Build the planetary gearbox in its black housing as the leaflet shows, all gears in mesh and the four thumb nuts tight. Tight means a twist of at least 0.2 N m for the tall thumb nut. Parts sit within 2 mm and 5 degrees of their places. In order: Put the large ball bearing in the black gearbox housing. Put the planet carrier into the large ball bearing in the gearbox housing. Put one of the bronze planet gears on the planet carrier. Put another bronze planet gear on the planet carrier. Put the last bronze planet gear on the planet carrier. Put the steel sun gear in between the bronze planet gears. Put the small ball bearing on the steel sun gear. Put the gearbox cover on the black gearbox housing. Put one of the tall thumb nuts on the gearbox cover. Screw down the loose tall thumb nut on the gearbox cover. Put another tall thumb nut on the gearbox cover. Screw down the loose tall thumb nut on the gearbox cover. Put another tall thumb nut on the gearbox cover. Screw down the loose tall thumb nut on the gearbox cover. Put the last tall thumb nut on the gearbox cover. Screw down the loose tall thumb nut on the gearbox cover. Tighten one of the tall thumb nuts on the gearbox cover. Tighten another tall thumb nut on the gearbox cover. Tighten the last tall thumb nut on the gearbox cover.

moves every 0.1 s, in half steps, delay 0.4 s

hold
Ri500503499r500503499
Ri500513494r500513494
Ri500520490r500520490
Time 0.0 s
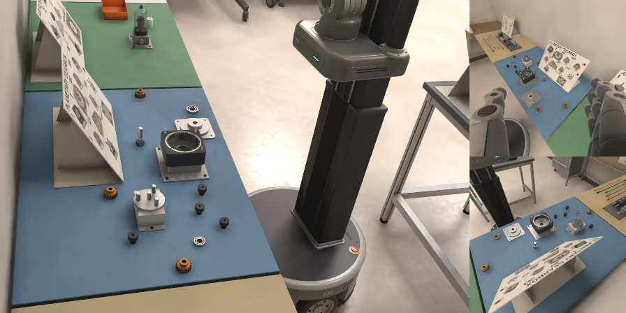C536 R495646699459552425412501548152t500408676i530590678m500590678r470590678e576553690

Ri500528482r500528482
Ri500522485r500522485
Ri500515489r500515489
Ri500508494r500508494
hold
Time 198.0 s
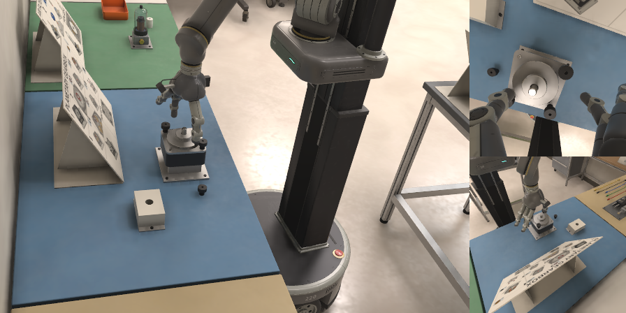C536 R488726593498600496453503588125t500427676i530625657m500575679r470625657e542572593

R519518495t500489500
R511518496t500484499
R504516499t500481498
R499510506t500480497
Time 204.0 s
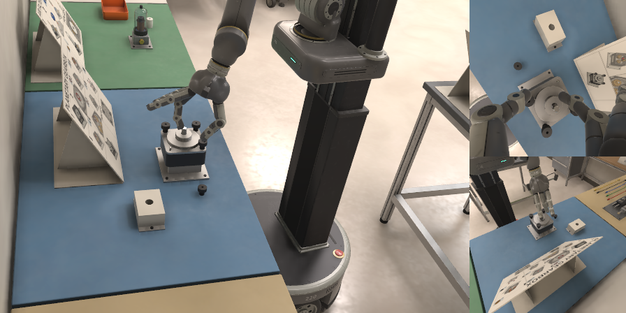C536 R494718573470592476406474521048t500459676i530625657m500530678r470625657e533561620

R523550451526418504500t500508499i500499501m500492498r500499501
R519550459529420499500t500499501i500501499m500506502r500502498
R517550462531424497500t500501500i500504496r500502499
R511550473527442497500i500503497
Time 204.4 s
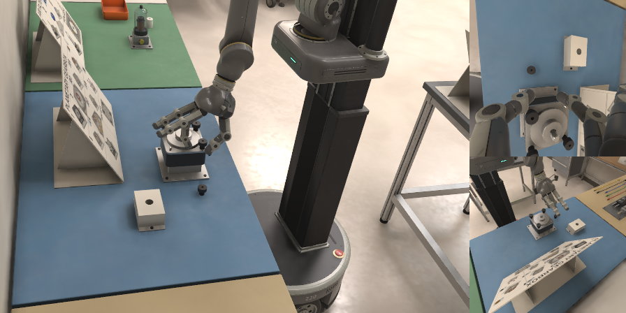C536 R499725563474592470410466474036t500465675i530624658m500524677r470623658e528567615

R507552483518464499500i500503497
R503536494510482500500t500501500
R500514500i500504496
hold
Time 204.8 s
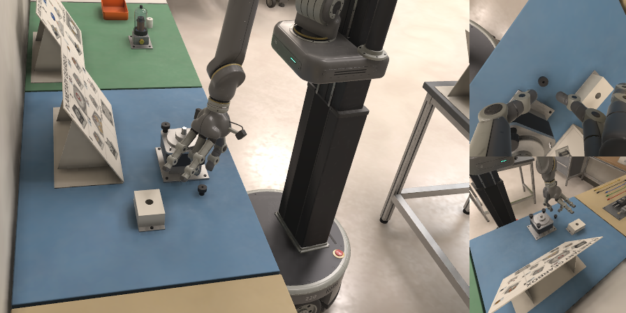C536 R504737554489597480442478421036t500468676i530622659m500527678r470625657e530575599

hold
hold
R500510500i500503497
R500522500500502500500
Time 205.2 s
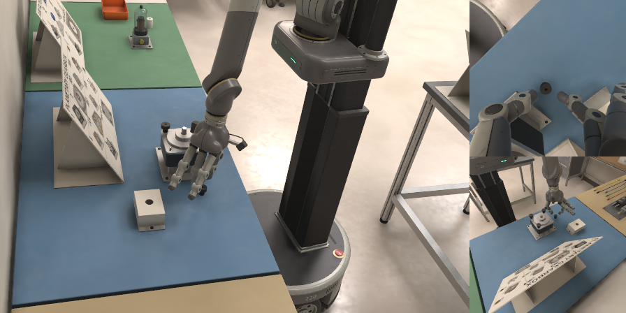C536 R504743553492599486453484413036t500469675i530622659m500528678r470625657e531582591

R500526498
R500524498i500505496
R500522500
R500520502i500503497
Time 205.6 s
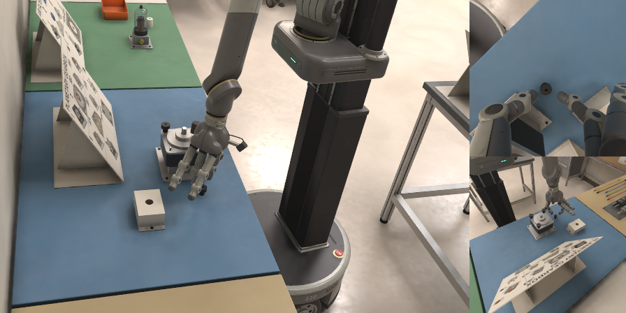C536 R504744553492599486452484414036t500469675i530622660m500528678r470625657e530583590

hold
R500502500
hold
hold
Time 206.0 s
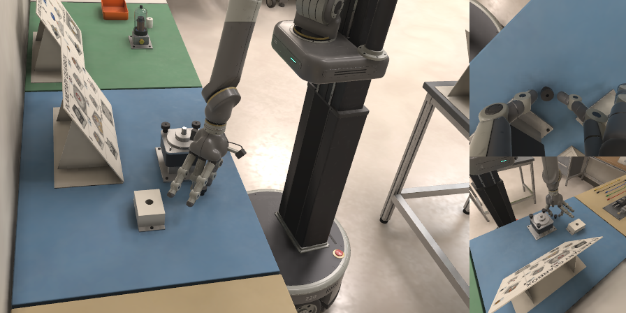C536 R504750553492599486451484414036t500469675i530625657m500528678r470625657e528587588

hold
Rt500508500i500501499m500494501r500502498
hold
Rm500494501r500502498
Rm500493500r500502497
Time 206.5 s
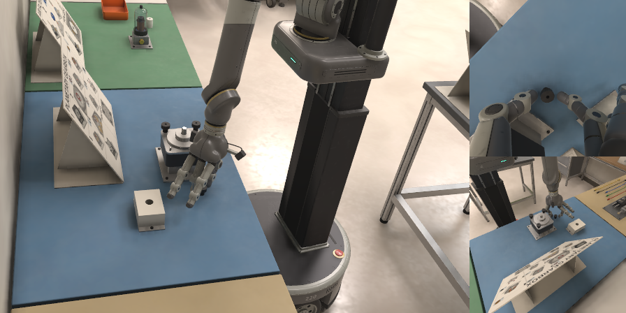C536 R504751553492599486451484414036t500469675i530625657m500528678r470625657e528588587

Rt500504500m500493500
Rt500506501m500493501r500503497
Rt500508500m500493500
Rt500510499m500491499
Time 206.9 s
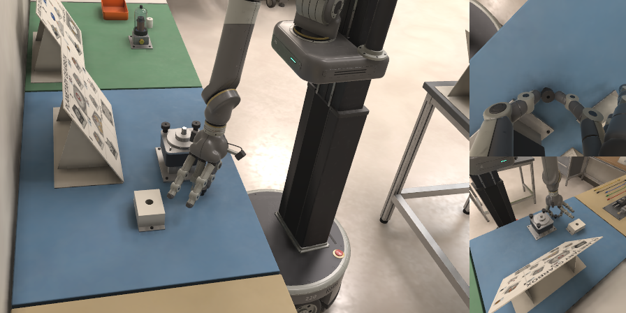C536 R504751553492599486451484414025t500475676i530626656m500523680r470625656e528588587

R500502500t500510498
Rt500509497
hold
hold
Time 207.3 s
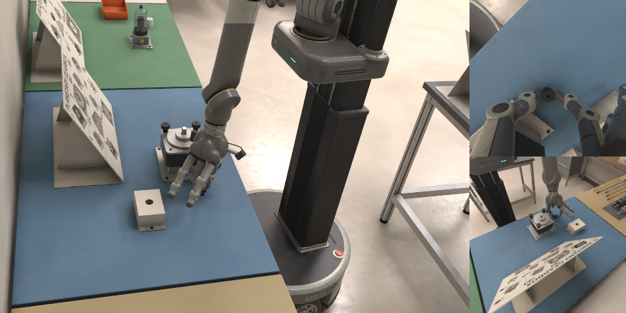C536 R504750553492599486451484414022t500477677i530626656m500522682r470625656e528588587

R498478500500502500500
R492454501500506500500
R475434502500516500500
R457426505500528500500
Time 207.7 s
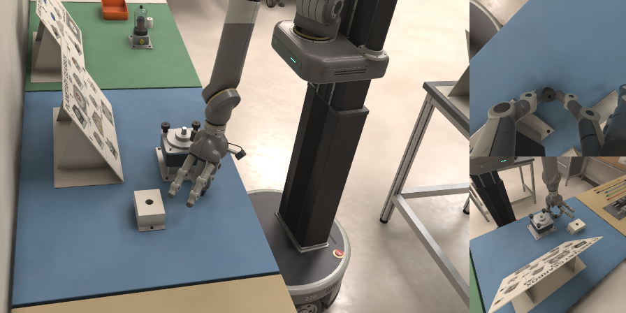C536 R504750553492599486451484414021t500479677i530626656m500524682r470626656e528588588

R442426508500536500500
R440432516500536500500
R442442532500534500500
R443450547500530500500
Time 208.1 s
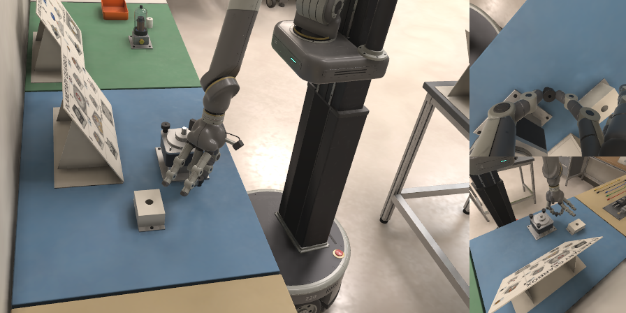C536 R499737554490599487441483421022t500479677i530626656m500524683r470626656e533579592

R449458560500526500500
R456468565500524500500
R471494552500518500500
R484518532502510500500
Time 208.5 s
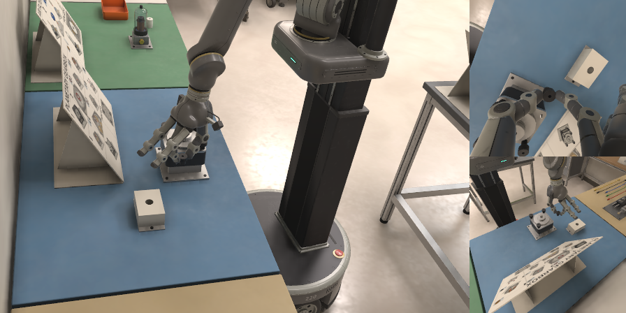C536 R487726559487599489424483437022t500479677i530626656m500524683r470626656e537573596

R494520513
hold
hold
hold
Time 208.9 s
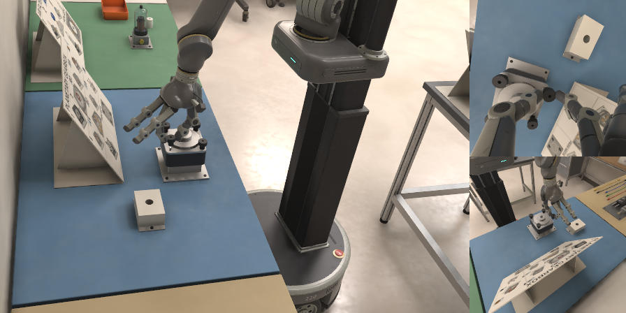C536 R479721571486599491415483449022t500479677i530626656m500524683r470626656e535569603

hold
hold
R504504503497500504500
R506506503497500508500
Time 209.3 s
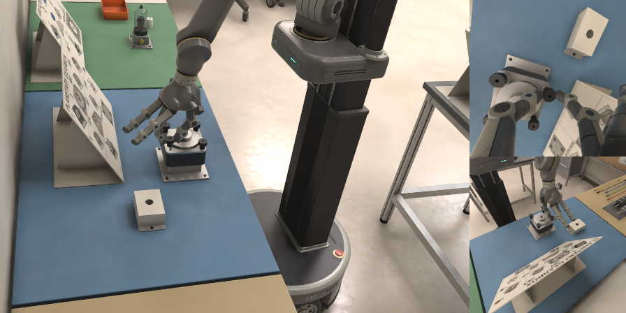C536 R479723572486599492415483450022t500479677i530626656m500524683r470626656e534570602

R506508503497500508500
R504510501
R502512502500500502500
R500510502
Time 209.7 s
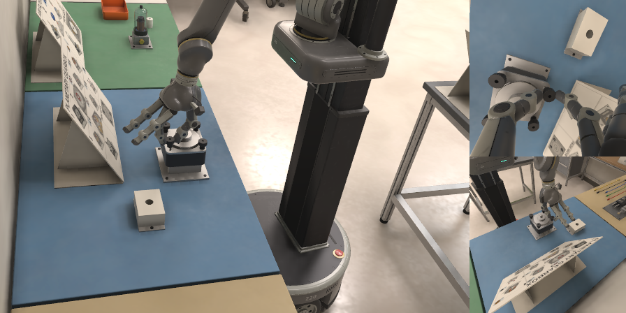C536 R479724572484598491415481450022t500479677i530626656m500524683r470626656e534570602

hold
R498504500t500496499
Rt500493499
R500500500t500492498
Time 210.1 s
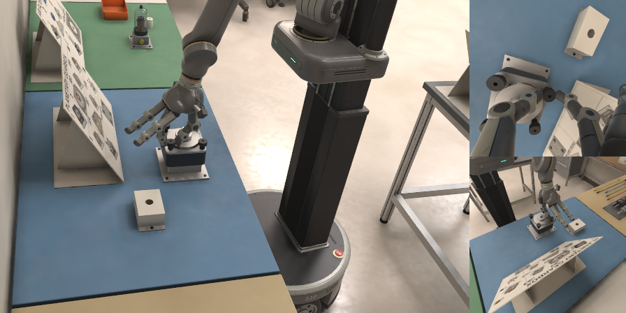C536 R480726572481598490416478450021t500480676i530626656m500524683r470626656e533571602

Rt500493499
Rt500497500
Rt500503501
Rt500508502
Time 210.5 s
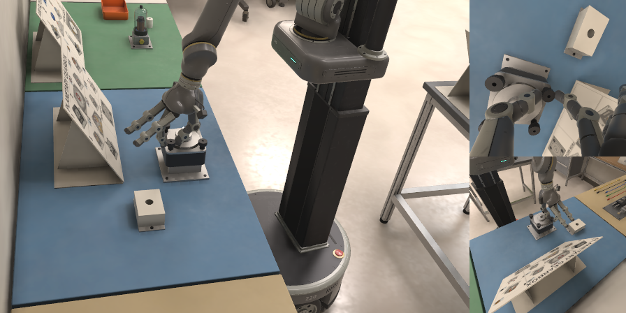C536 R479726572481598490416478450022t500476675i530626656m500522682r470626656e533571602

hold
Rm500494498
R496504497502500498500t500505500m500491497
R495504495507500495500
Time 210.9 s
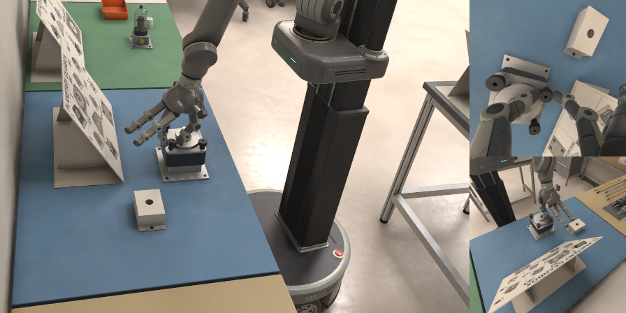C536 R480726572481598490416478450023t500472675i530626656m500518681r470626656e533571602

R495504495512500492500m500490497
R493504495514500490500
R495502493514500488500
R495502493514500488500
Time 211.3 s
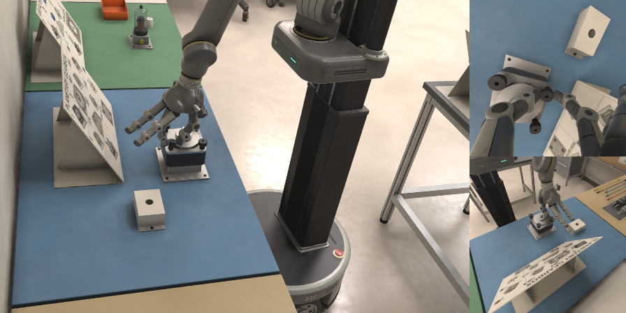C536 R480726572482598491416480450022t500475677i530626656m500520682r470626656e534571601

R495504495512500490500
R495504495510500492500
R496502497507500493500
hold
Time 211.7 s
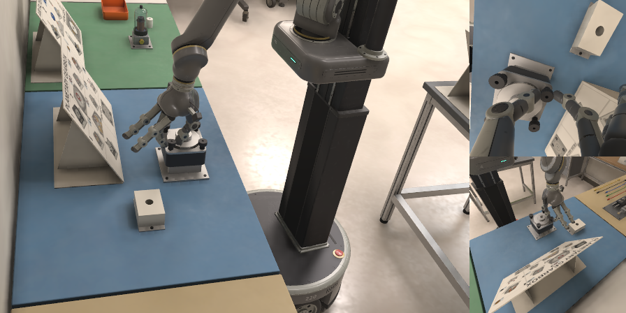C536 R479726571490600501414492449022t500475678i530626656m500520682r470626656e535574595

hold
hold
R500504500500506500500
R500504500500512500500
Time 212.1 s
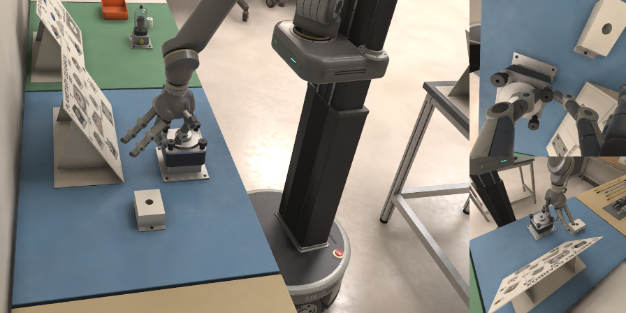C536 R478726571496600507414501448022t500474678i530626656m500519681r470626656e535578591

R500504500500518500500
R498504500500526500500
R498502500500532500500
R498502500500534500500
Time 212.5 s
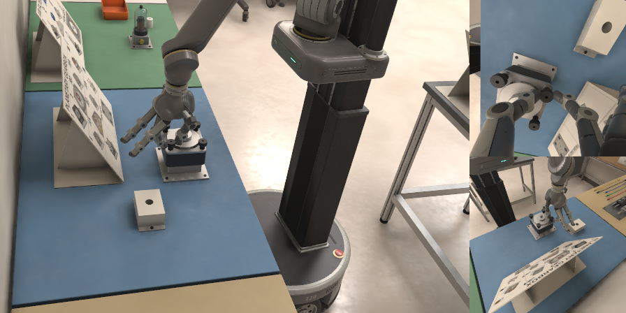C536 R478726571496600508413501451021t500474678i530626656m500519681r470626656e535578591

R498504502500538500500
R498504500500542500500
R498502500500546500500
R498502500500554500500
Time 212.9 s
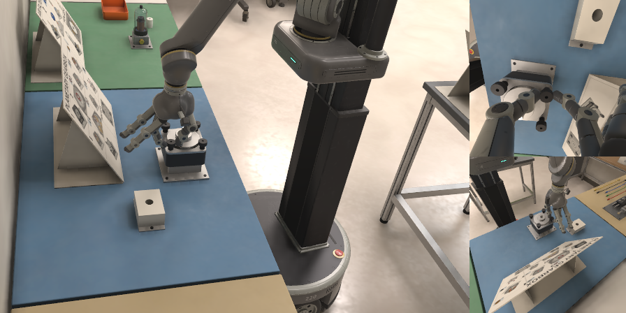C536 R478726571498600508405501470021t500474678i530626656m500519681r470626656e536579589

R498504502500568500500
R498502502500580500500
R498502502500586500500
R498504502500586500500
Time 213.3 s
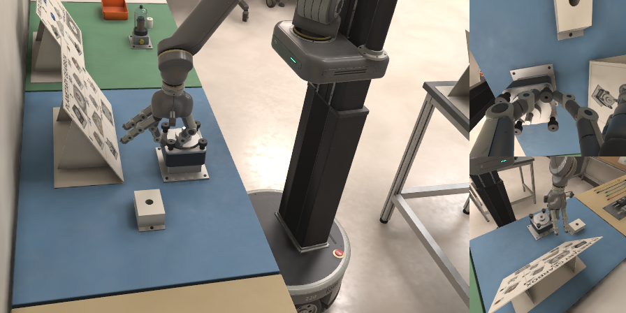C536 R478726571501600508400501503021t500474678i530626656m500519681r470626656e537581587

R498502502500586500500e515522474
R498502502500580500500
R498502500500548500500
R498502500500516500500
